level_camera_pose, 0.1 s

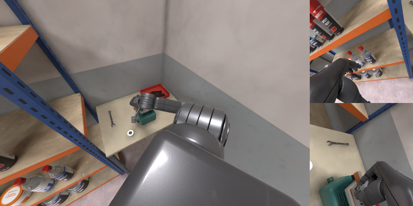R -102 528 437, 16 93 34, -85 -5 53, 4, tips 15 31 124, 16 54 125, 6 45 65, -10 41 58, -21 41 53. L -394 575 -69, 0 100 0, 80 0 -60, 96, tips 15 12 123, 21 -106 124, 4 -106 125, -13 -107 122, -28 -104 102. Base. Head -58 47. Camera 717, 0 74 68, 100 0 0
R475632359516593534415495553004t500500500i500500500m500500500r500500500l500500500 L401644233500600500580500440096t500500500i500500500m500500500r500500500l500500500 B500500500 E500500

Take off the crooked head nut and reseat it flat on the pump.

R474631359516593534415495553000t500508498i501493497l501500500
